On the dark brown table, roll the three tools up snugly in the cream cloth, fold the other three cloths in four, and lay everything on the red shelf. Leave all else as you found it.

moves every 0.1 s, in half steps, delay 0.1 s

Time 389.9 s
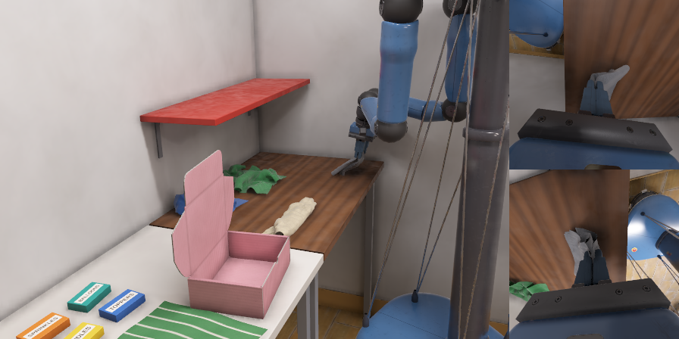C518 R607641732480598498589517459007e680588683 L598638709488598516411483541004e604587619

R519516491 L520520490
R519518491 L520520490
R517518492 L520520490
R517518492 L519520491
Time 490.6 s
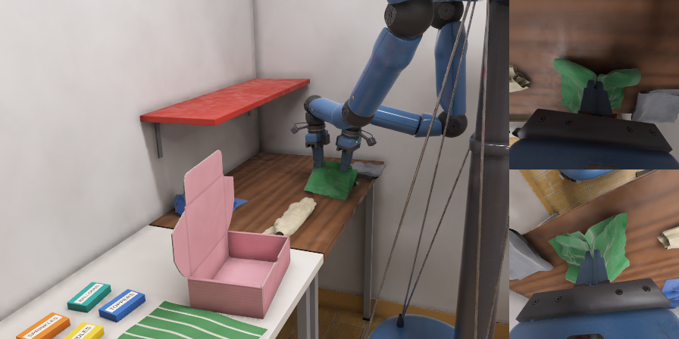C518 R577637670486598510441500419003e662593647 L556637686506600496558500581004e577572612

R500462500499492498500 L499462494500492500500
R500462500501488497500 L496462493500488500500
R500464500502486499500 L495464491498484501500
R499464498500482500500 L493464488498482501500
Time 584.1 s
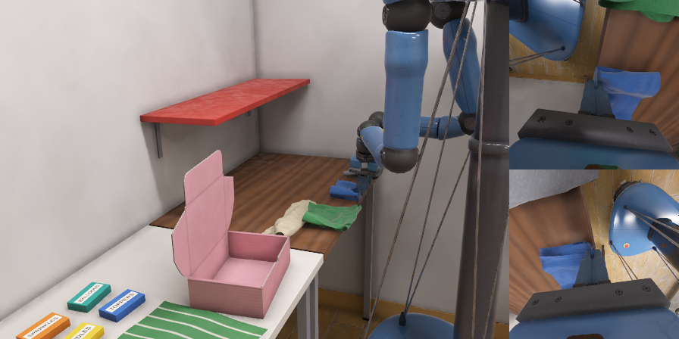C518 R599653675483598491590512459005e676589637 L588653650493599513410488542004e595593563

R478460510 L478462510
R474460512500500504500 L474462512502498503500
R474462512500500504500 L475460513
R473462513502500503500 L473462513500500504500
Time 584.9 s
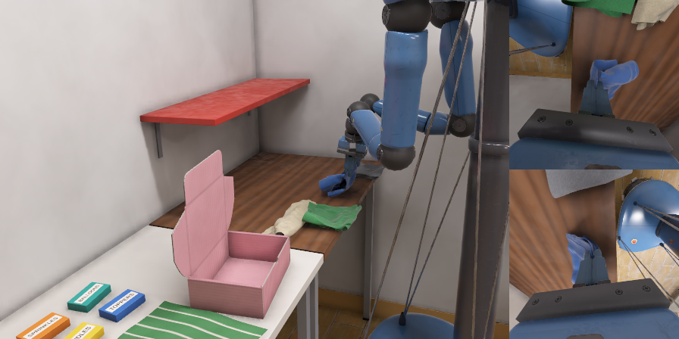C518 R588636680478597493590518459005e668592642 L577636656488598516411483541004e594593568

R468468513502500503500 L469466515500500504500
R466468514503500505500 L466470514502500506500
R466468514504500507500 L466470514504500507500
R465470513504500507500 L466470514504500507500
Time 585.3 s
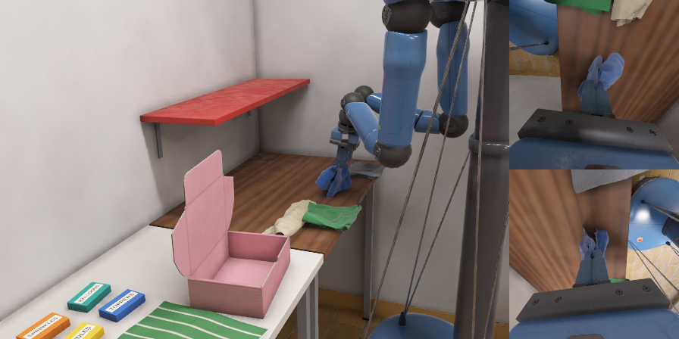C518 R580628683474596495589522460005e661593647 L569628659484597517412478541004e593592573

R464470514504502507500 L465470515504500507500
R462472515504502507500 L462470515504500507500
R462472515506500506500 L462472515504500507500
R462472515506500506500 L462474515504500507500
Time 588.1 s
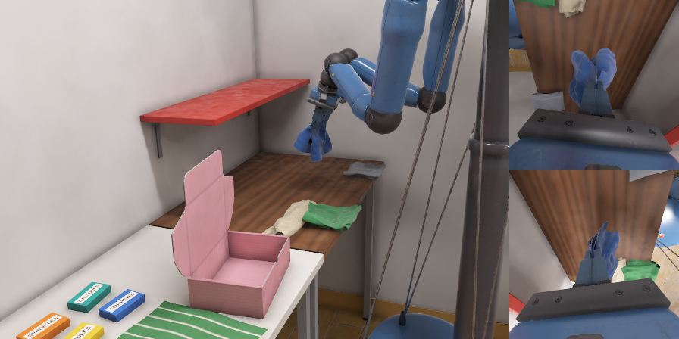C518 R561595691464593503586534461005e647573655 L550595666473593524415465540004e589571582

hold
hold
hold
B500496500
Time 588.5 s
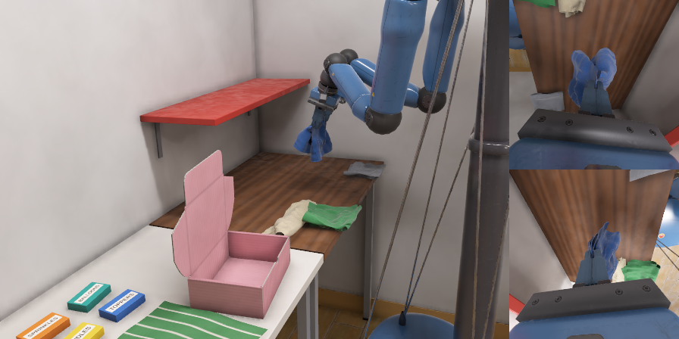C518 R561595691464593503585534461005e647573655 L550595667473593524415465540004e589571582

B500487500
B501474500
B501464500
B501456500
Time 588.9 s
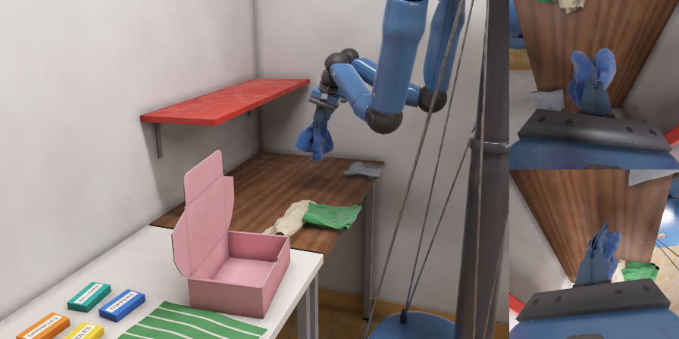C518 R563595694464593503586534461005e650573660 L552595670474593525415465540004e592571587

B501452500
B501451500
B501454500
B500461500
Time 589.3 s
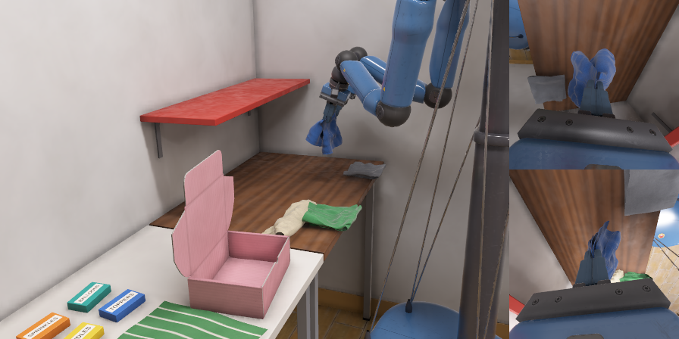C518 R575595714463593502585535461005e661573677 L564595690473593524415465540004e602571604

B500470500
L496498493502500499500 B500480500
B501490500
hold
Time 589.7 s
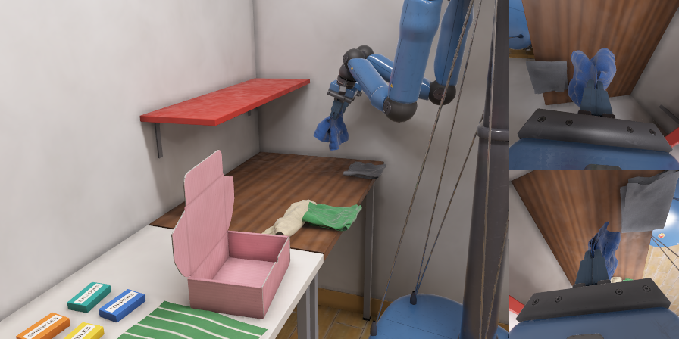C518 R583595726463593502585535461005e668573690 L572595702473593524415465540004e610571617

hold
hold
hold
hold
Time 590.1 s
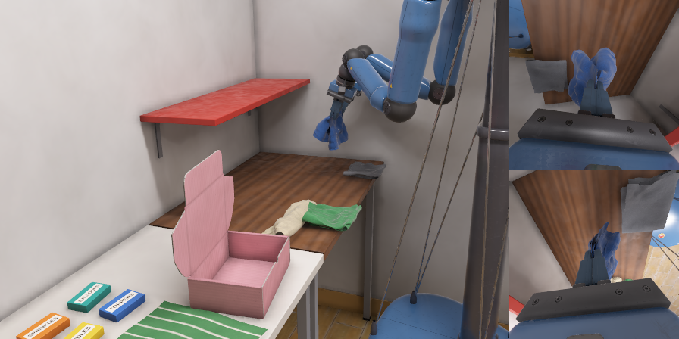C518 R582595725464593503586534461005e668573690 L571595701474593524415466540004e610571617

hold
hold
hold
hold
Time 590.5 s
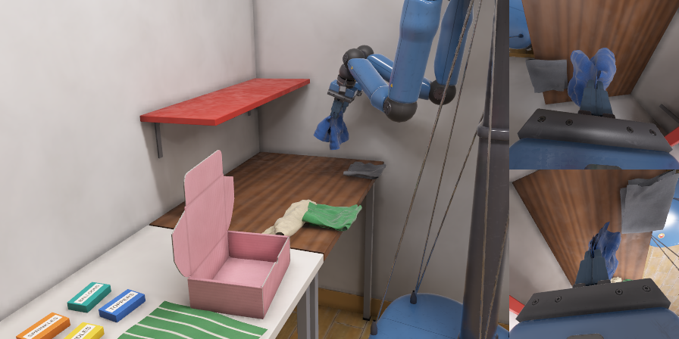C518 R583595726464593503585535461005e668573690 L572595702473593524415465540004e610571617

hold
hold
hold
R497494499501500502500 L497492499501500502500
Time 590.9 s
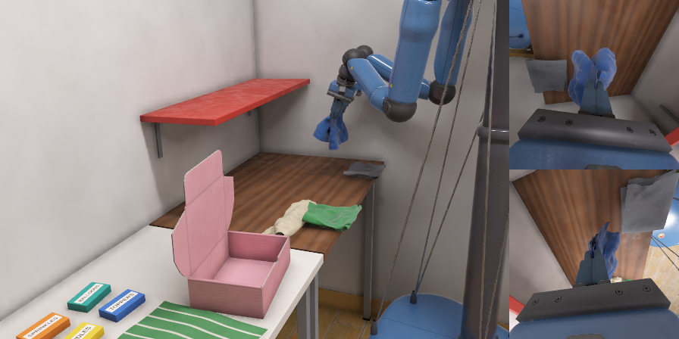C518 R583595726464593503586535461005e668573690 L571595702474593524415466540004e610571617

R492484498502500503500 L492484498502500503500
R485470495503500505500 L485472495502500506500
R477458493503500508500 L479458492503500508500
R472448494504500510500 L471448492504498510500
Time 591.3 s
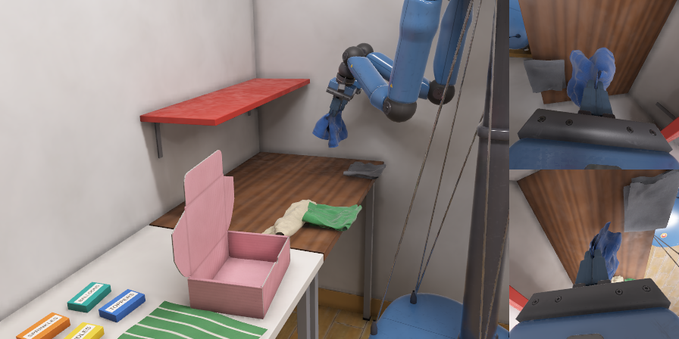C518 R581591726461592504585537462005e667573691 L570592701471592525416463540004e610571617

R471442495505500511500 L470442493505498511500
R471440495505500511500 L471440495505498511500
R472438497506502513500 L473438498506500513500
R474436500507500515500 L475436502507500515500
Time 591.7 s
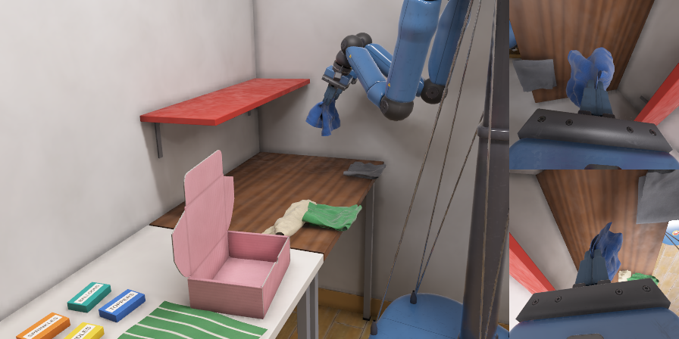C518 R574579724454589507581545463005e661572693 L563579700464589528419455537004e608570620

R476434503507500515500 L475436502507500515500
R479432504508500516500 L477432505508500516500
R479428504509500518500 L478428507509498518500
R478426507510500520500 L480424506508498521500
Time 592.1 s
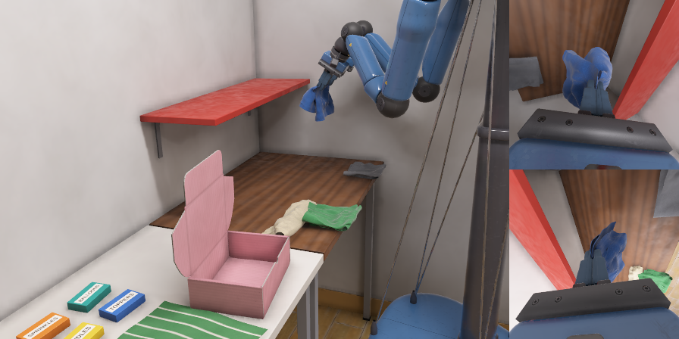C518 R568563725443581513575557466005e653570696 L557563701453582534425443534004e606568626

R479426508508500521500 L480426506508500521500
R478428507508500521500 L479430508508500521500
R478434507508500521500 L479434508510500520500
R475444509509500518500 L475444509509500518500
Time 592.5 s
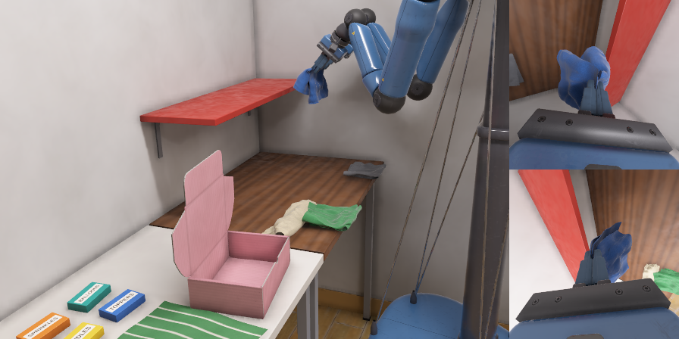C518 R564546726432571518565570470005e647568698 L553547702441571538435430530004e604565631

R471454511507500515500 L470454509507500515500
R464462514 L464462514
R454468517 L455468519
R446472523499500498500 L446472523499500498500
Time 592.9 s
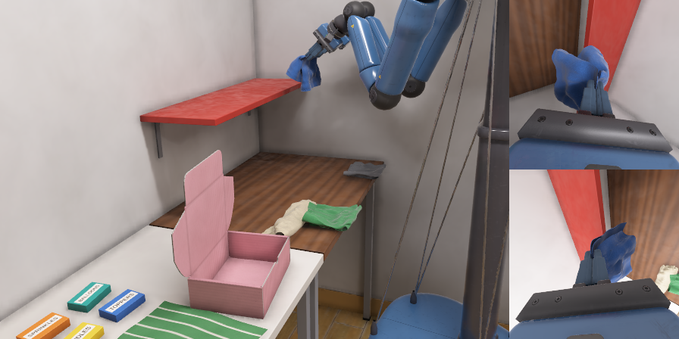C518 R558538729426564520559576473005e642566700 L547538704436565541441424527004e602563635

R441474526 L441474526
R437478528499500498500 L437478528
R437482528 L437482528499500498500
R439488527500500500500 L439488527
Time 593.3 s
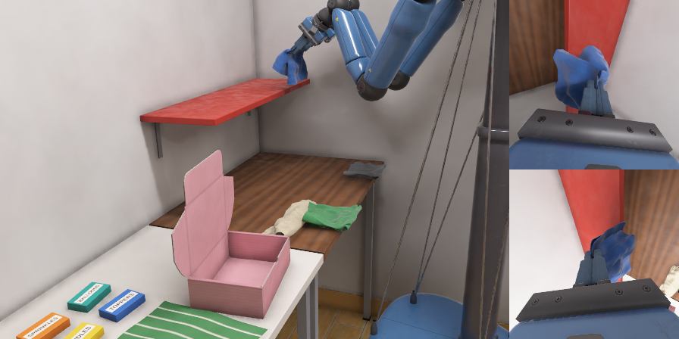C518 R545532734427566520560575472005e630559705 L534532710436566541440425528004e593557643

R441494526499500498500 L441494526
R442498525 L443498527501500497500
R443500527501500497500 L443500527
R442502528 L441502526499500498500
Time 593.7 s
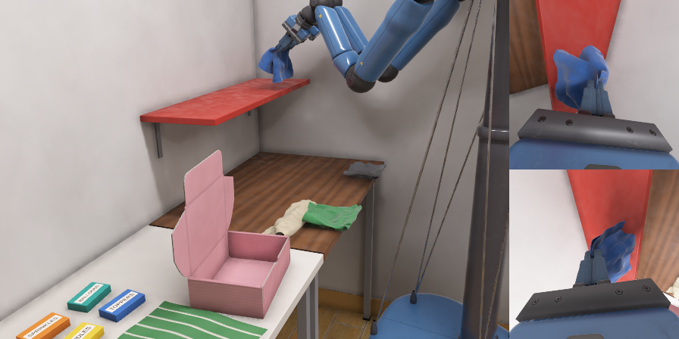C518 R529531741429567519562573472005e619550710 L518531717438568540438427528004e583549648

R442502528500500500500 L441502526499500498500
R443502527499500498500 L442502525499500498500
R443502527 L443502527
R442502528499502498500 L442502528501500497500
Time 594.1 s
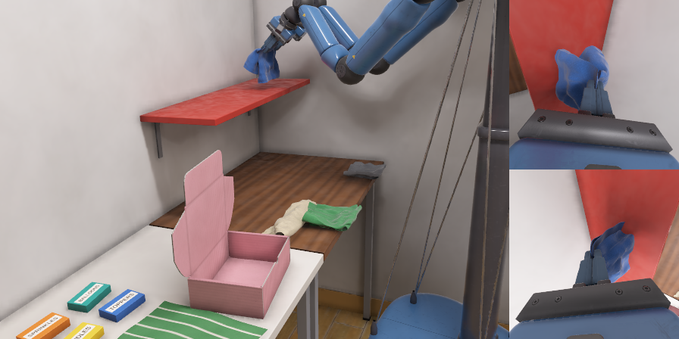C518 R518531747430569519563572472005e614544713 L507532722439569539437428529004e578544651

R442504528 L443502527
R443504527499500498500 L443504527499500498500
R443504527 L442504528
R442504528 L442504528
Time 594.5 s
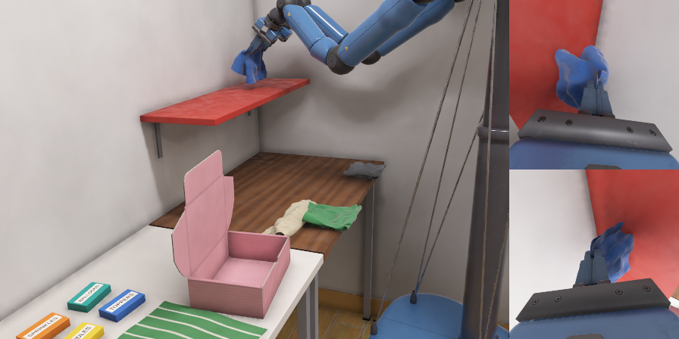C518 R503532753432571518565570470005e605532717 L492533729441571538435430529004e569533655

R443506527500500500500 L443504527500500500500
R449504523 L451504524
R456504521500500500500 L458504520500500500500
R471502514 L470504512
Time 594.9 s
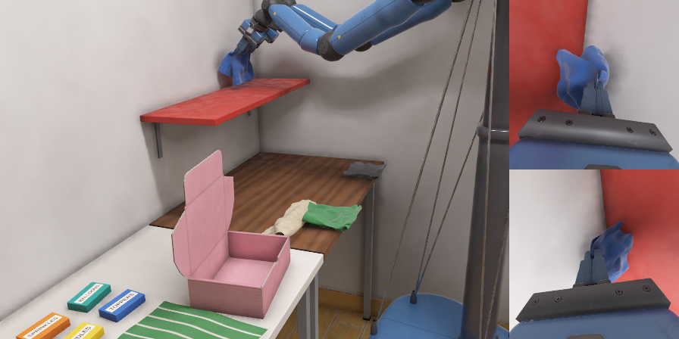C518 R492534758432571518565570470005e600523719 L481534734441571538435430530004e564525657

R484500508 L484500508
R495500503 L495498503
hold
hold
